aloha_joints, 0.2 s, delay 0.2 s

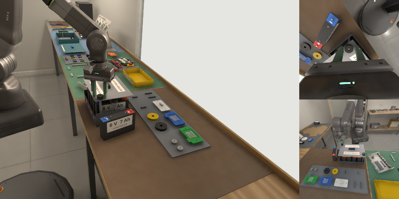R joints 35 30 100 0 50 -76, 363 -293 1005, 0 0 -100, -65 76 0, 37. Torso joints 519. Base. Camera -27 -1010 1433, 60 64 -48, 75 -66 8
[0.612, 0.517, 1.746, -0.001, 0.876, -1.320, 0.33, 0.519, 0.000, 0.000, 0.000]

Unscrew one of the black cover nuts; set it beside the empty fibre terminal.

[0.612, 0.520, 1.744, -0.001, 0.878, -0.342, 0.33, 0.519, 0.000, 0.000, 0.000]
